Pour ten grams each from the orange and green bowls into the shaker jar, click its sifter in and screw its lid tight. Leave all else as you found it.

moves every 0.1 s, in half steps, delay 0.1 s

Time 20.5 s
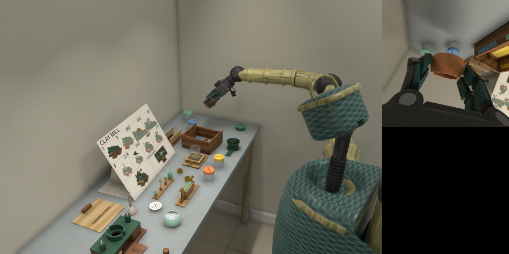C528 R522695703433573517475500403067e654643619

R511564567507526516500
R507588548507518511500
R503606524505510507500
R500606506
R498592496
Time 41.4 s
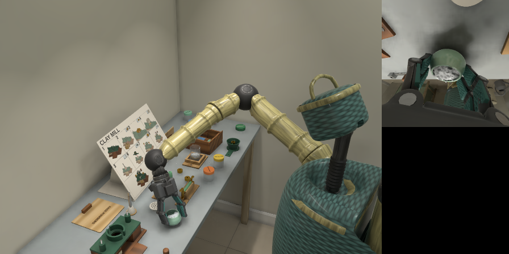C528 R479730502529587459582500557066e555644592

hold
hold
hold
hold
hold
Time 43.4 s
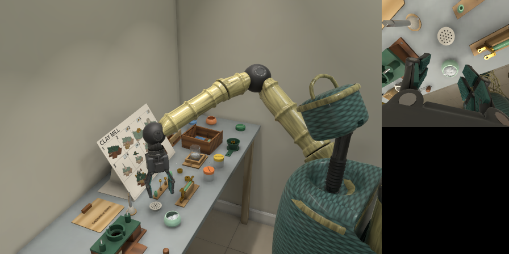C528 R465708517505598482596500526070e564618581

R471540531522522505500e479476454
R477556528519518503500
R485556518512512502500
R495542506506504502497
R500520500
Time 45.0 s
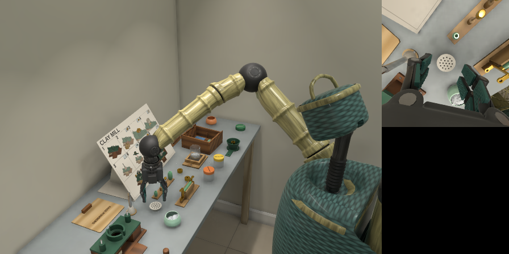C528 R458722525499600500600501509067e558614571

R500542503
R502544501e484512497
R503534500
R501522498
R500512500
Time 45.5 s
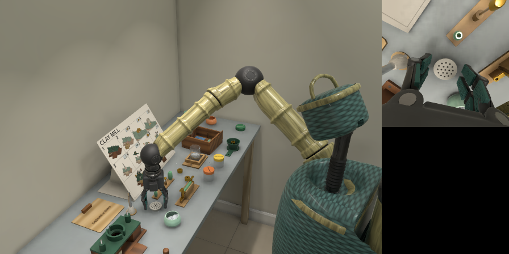C528 R459732525500600500600500509067e554617571

hold
R500498500
R500498500500500500473
hold
hold
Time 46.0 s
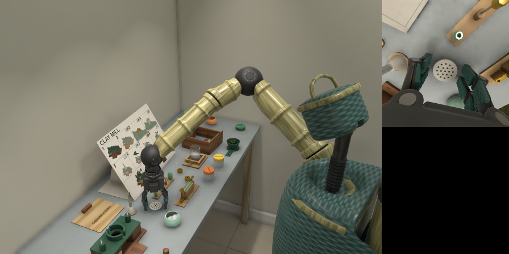C528 R459733525500600500600500509059e554618571

hold
hold
hold
R500484500
R500466500
R500440500
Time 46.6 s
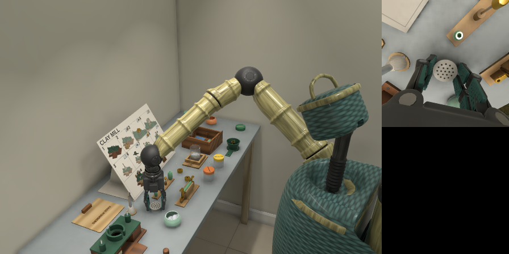C528 R459732525500600500600500509049e554618571

R503422503e528470495
R507406514e540464499
R515404529e548466512
R528422557e558476528
R538446579e565486541
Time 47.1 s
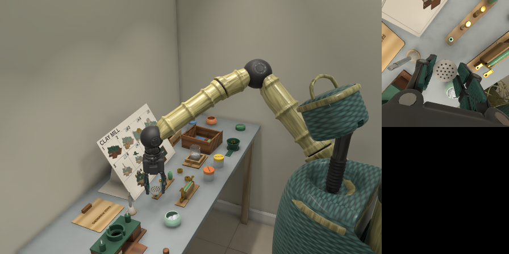C528 R460711528499600500600501509049e564610572

R543468591e567496548
R545484596
R547496597
R547498600501500498500
R548498598e560508543
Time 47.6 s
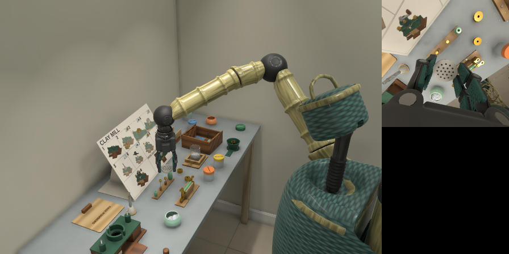C528 R472703552499600499600501509049e582609585

R548500598e561508539
R547500597e561512539
R548500598
R547500597
R548500598
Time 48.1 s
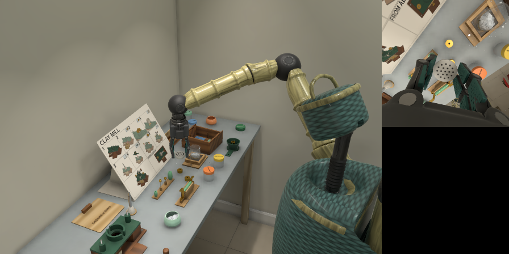C528 R484703579500600499600501509049e599613597

R547502597501498498500
R547504597e552518525
R543512591
R539518580
R526528553
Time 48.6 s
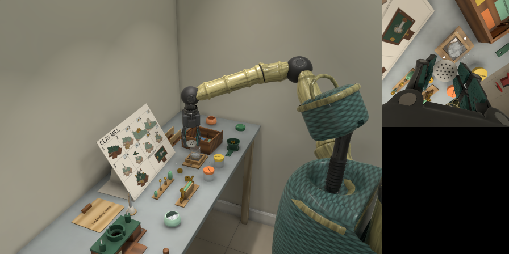C528 R497704605500600499600500510049e614619606

R511530525
R500520506
hold
hold
hold
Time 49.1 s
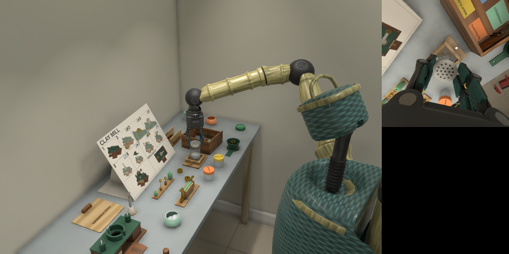C528 R500709612500600500600500510049e617623609

hold
R500508500
R499520502
R499524502
R498520499500500500510
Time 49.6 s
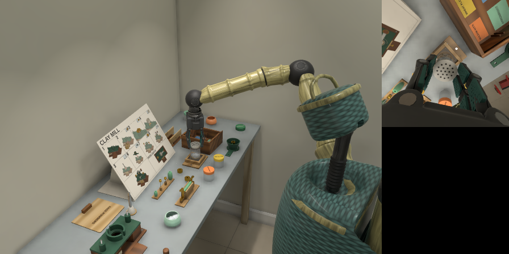C528 R500712612500600500600500510049e617624609

R500512497500500500509
hold
hold
hold
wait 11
R500488500
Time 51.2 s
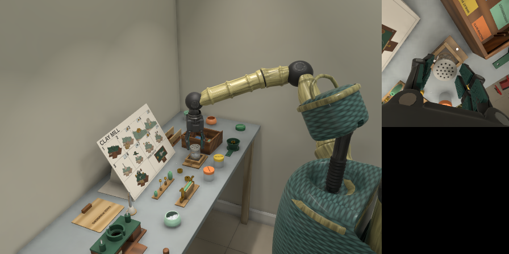C528 R500714612500600500600500510058e616625610

R500478500502500501470
R498480499
R500492497500500500500
R498504499
R500512500
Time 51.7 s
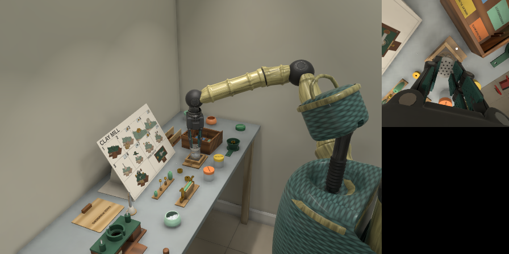C528 R500711612500600500600500510028e617623609

R500514500
R500514500
R500514500
R500518500
R500520500
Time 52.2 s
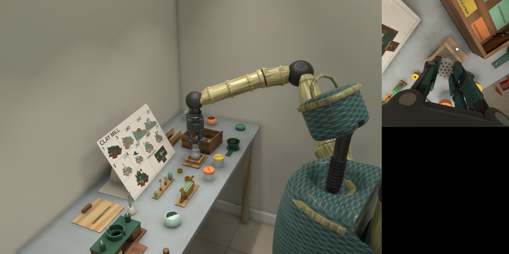C528 R500713612500600500600500510028e616624610

R500522500
hold
hold
hold
hold
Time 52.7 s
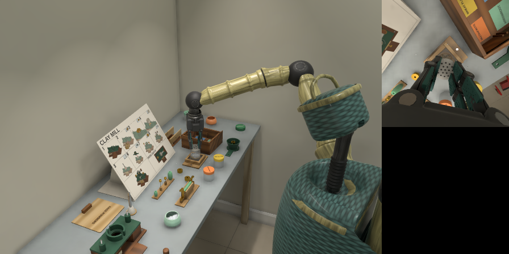C528 R500713612500600500600500510028e616625610

hold
hold
R500508500
R500496500
R501492498
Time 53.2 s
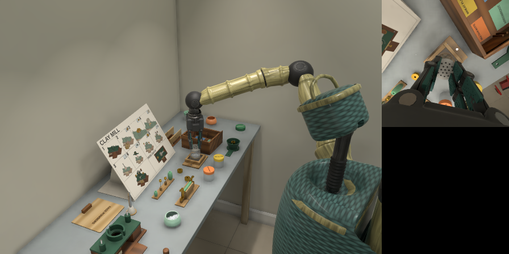C528 R500713612500600500600500510028e616625610

R500490497500500500535
hold
hold
hold
R500502500
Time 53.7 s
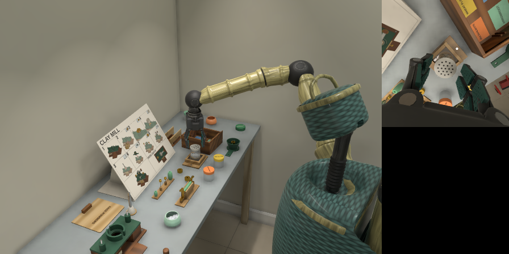C528 R500712612500600500600500510063e616624610

R500510500
R500518500e497500500
R500514500
hold
hold
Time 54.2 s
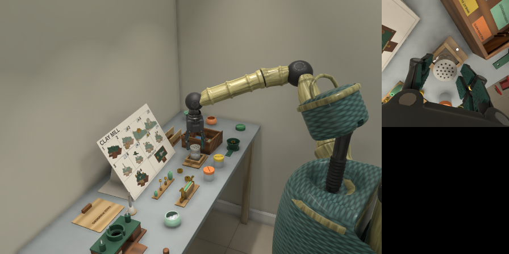C528 R500715612500600500600500510063e616624610

R501500498500500500494
hold
hold
hold
R498498499500500500487
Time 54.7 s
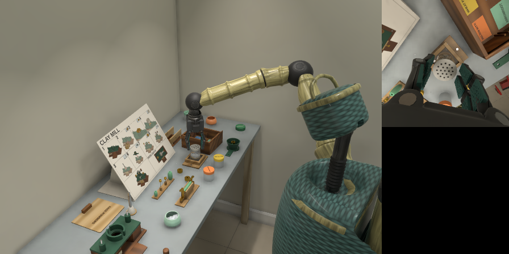C528 R500715612500600500600500510057e616624610

hold
hold
R500500500
R500500500502500501492
hold
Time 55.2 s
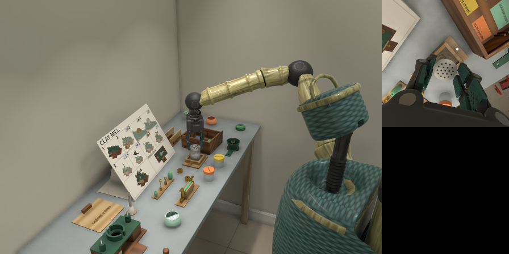C528 R500715612500600500600500510049e616624610

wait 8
R500502500
hold
hold
R500498500
R500494500
R500488500
R498486499
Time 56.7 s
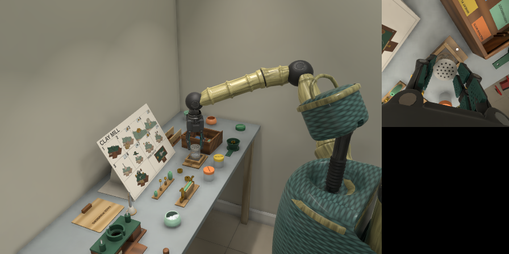C528 R500714612500600500600500510049e616624610

hold
R498496499
hold
hold
hold
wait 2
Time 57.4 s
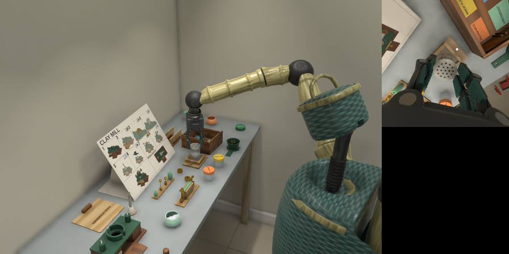C528 R500713612500600500600500510049e616623609

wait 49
R500502500
R500506500
R501510498
R501510498500500500515
hold
R500502500
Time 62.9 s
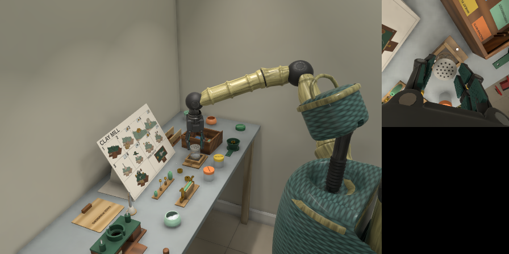C528 R500715612500600500600500510062e616624610

hold
hold
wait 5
R500482500
R503464505
R521454525500498500500
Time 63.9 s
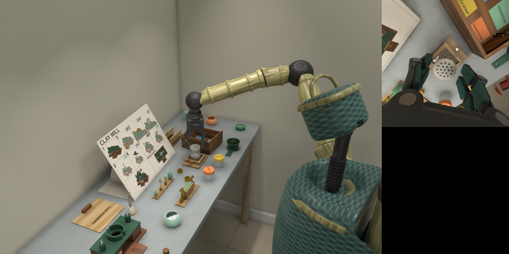C528 R500712613500600500600500510064e616624610

R541458550500496500503
R557472572500494500500
R565486581500494500500
R565496584500494500500e559520513
R567498585501492498500
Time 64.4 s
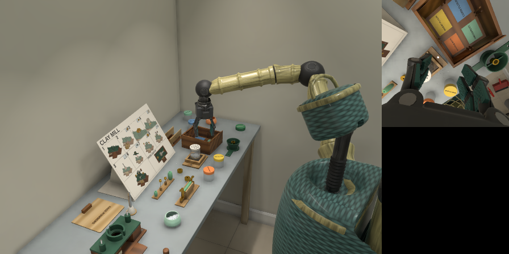C528 R514705629499600500599501514067e630626612

R568498584501492498500
R568500584501492498503
R567500585501494498500
R565498584501494498500
R567498582501492498500
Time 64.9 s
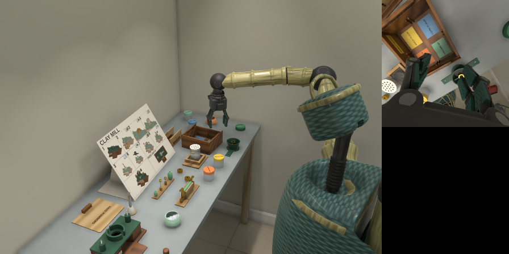C528 R532705652499600500598501521070e645633616

R565500584501492498500
R567500585501494498500
R567500585501494498503
R567500582501492498500
R567504582501492498503
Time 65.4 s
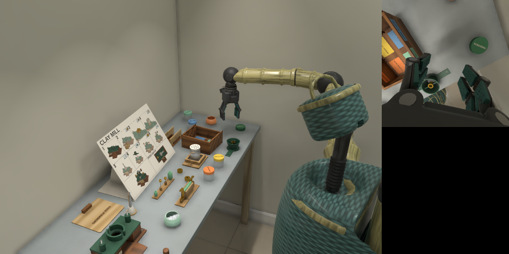C528 R550705675500600499596500528073e655640618

R562516581503494500500
R560530577503494500500
R549552563e509524508
R535566545501496498500
R519560524
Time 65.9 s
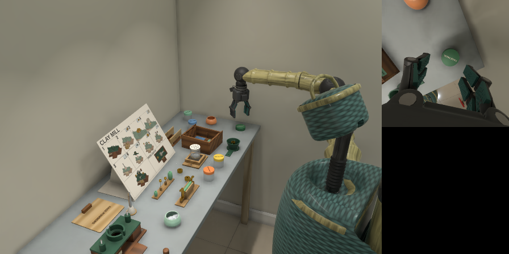C528 R566714695500600500594500533074e660648620

R506542508
R500520500
hold
hold
hold
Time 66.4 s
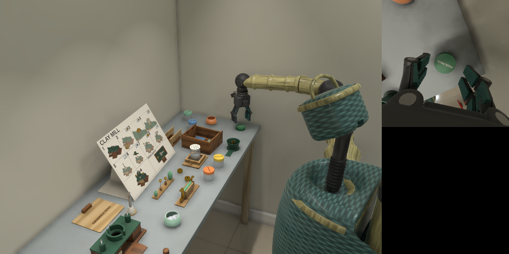C528 R567722697500600500594500534074e660651621

hold
hold
R498512499
R500528500
R500542500
R500546500
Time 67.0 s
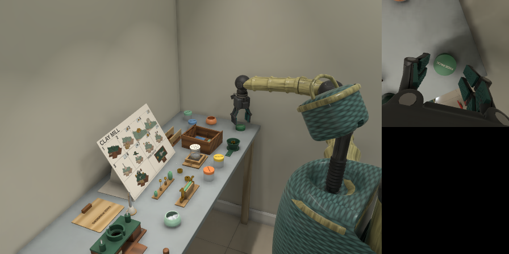C528 R567726697500600500594500534074e660652622

R498536499
R498522499
R500510497
hold
hold
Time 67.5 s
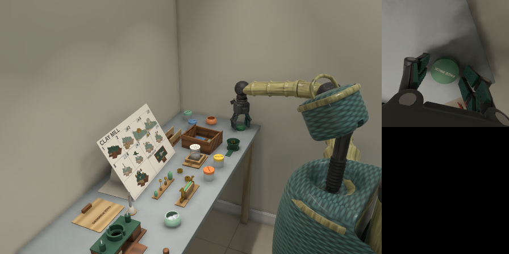C528 R567733697500600500594500534074e659655623

R498498499500500500466
hold
hold
hold
hold
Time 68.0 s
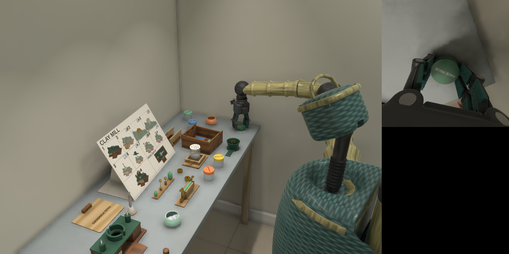C528 R567733697500600500594500534057e659655623

hold
R500484500
R500464500
R500436497
R498414496
R490400487500496500500
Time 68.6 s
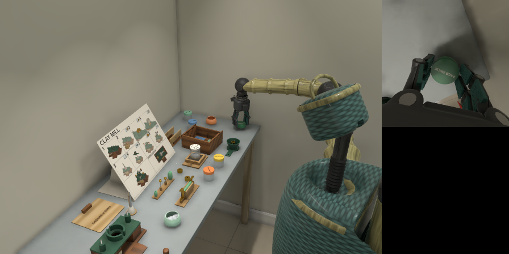C528 R567726697500600500594500534057e660653622

R478400473500494500500
R459416452500488500500
R443438434498482499500
R435464422498478499500
R430482415500478500500
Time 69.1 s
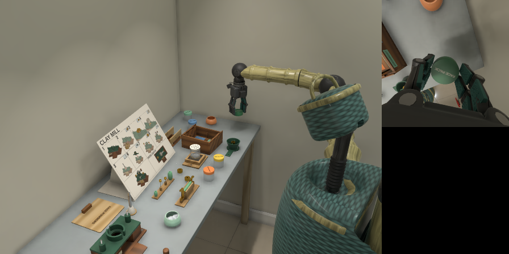C528 R559704688500600500591500542057e658644619

R429494411500476500500
R429498414499476502500e470476495
R426500414497476500500
R427500413497476500500
R427500413500476500500
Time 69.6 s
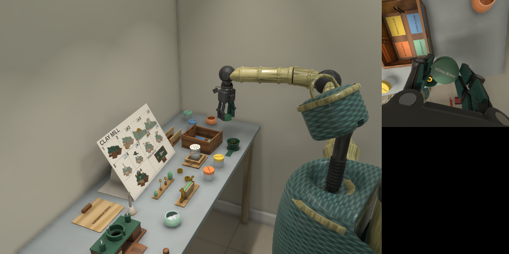C528 R541701665500600500579500561057e650638617

R429500414500478500500
R429498414499478502500
R427498413499476502500
R427500413499476502500
R429500414499476502500
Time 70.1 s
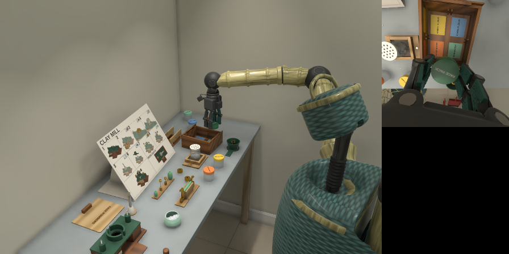C528 R521701642500600500564500577057e638633616

R430502412500476500500
R430508415500478500500
R432518419499480502500e437488488
R442528430499482502500
R465534455499488502500
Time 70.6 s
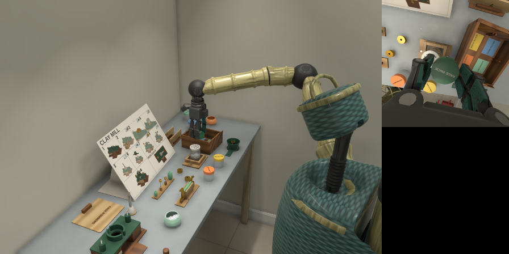C528 R502703619501600500547499588057e621629613

R484534481499494502500
R497520497
hold
hold
hold
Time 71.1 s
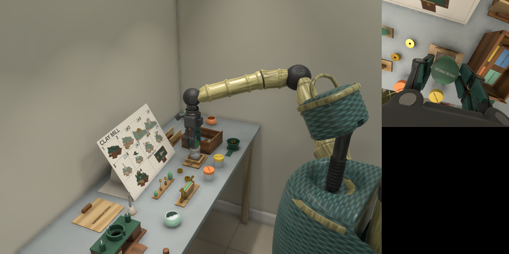C528 R498710613500600500542500591057e616630613

hold
R502502501
hold
hold
hold
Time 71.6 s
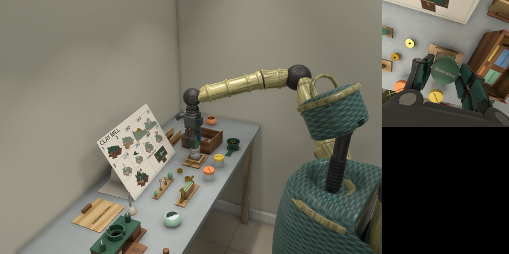C528 R498710614500600500542500591057e616630614

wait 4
R507502495
R513508490
R511514493
R504516498
R500516497
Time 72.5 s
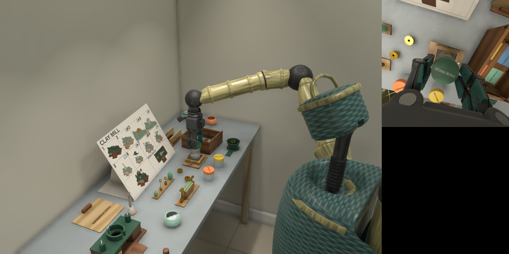C528 R500712613500600500542500591057e618631614

R500514497
R498508499
hold
R500504500
hold
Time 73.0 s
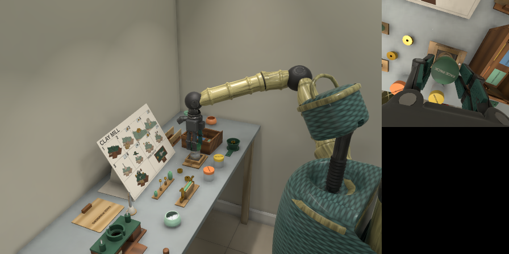C528 R500714612500600500542500591057e617632614

hold
hold
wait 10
R500504500500522500500
R500504500500548500500
R500504500500574500500
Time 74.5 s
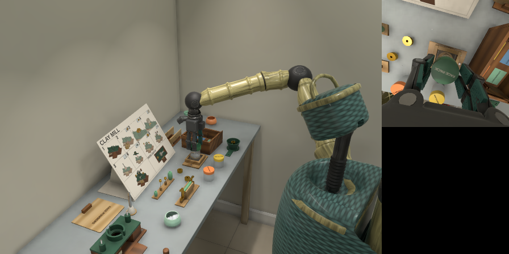C528 R500714612500600500547500588057e617631614

R500504500499592502500e491468479
R498504499499600502500
R498504499499602502500
R498504499499602502500
R498504499499602502500e488462471
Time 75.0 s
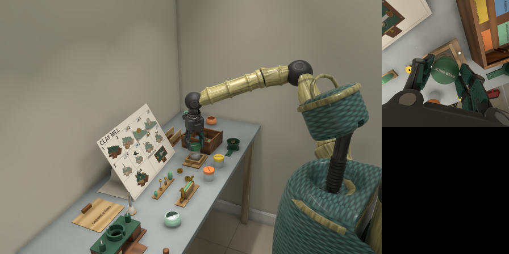C528 R500714612501600500597499526057e615623609

R497504500500602503500
R497504500500602503500
R496504499500602503500e481458463
R496504499502602501500
R496504499502602501500
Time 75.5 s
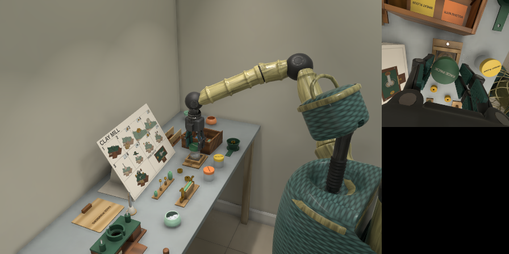C528 R500714612501600499578499438057e611613601

R494504500502602501500e473458454
R496504502502602501500
R494504500503602503500e467456446
R496504502503602503500
R496504502503602503500e459458437
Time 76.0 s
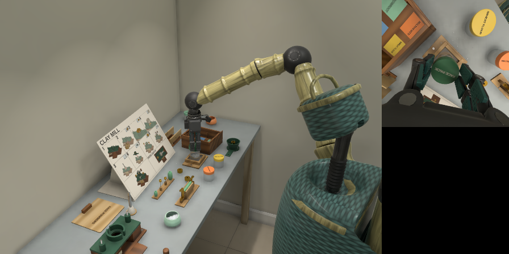C528 R500714612501600499496499400057e604602589

R496504502502600501500
R496506502503598500500
R497506503502584501500e476484467
R497506503500562503500e498498499
R499506504500536503500
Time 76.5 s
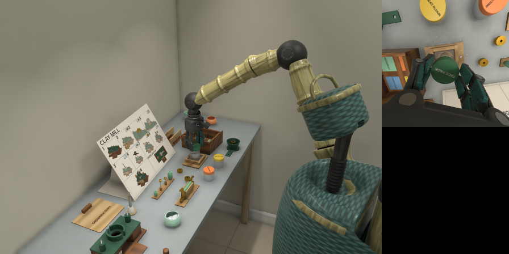C528 R500714612501600500420501440057e595594575

hold
Re502504507
hold
hold
hold
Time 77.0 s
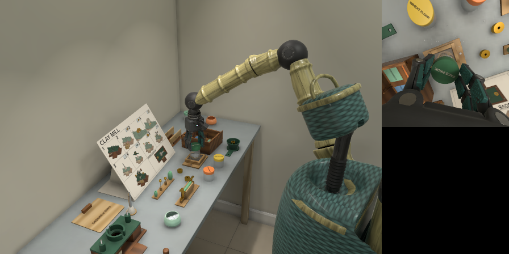C528 R500714612500600500412500453057e596594576

hold
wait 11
R499506502500500500510
hold
hold
R498498499
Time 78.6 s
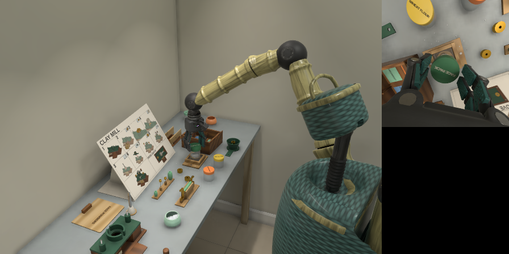C528 R500715612501600500412500453067e595594576

hold
R498500499500482500500e524520533
R500502500500458500500e552546575
R503502503500430500500
R502500501500410500500
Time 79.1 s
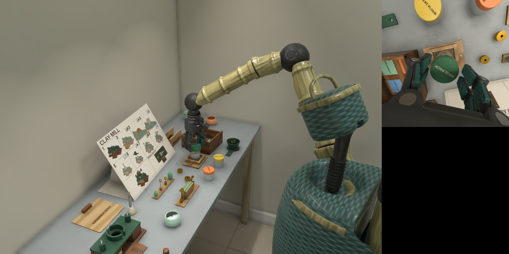C528 R500715613500600500424500435067e600599584

R498498496500400500500
R498498499500396500500
R502502501500396500500
R500502500500398500500
R498498499500398500500e517540535
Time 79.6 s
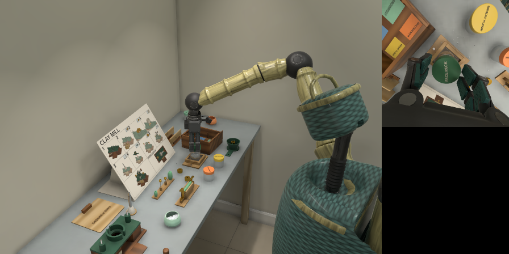C528 R500715613500600500508500400067e610611599

R498500499501398498500
R500500497501398498500
R501502498498396499500
R500500500500396500500
R498500499500398500500e509534523
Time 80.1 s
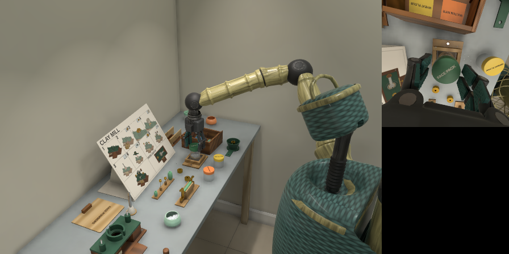C528 R500715613500600500586500450067e615623608

R500500497501398498500
R498500499501396498500
R500502500500398500500
R500500500500398500500
R501500498500396500500
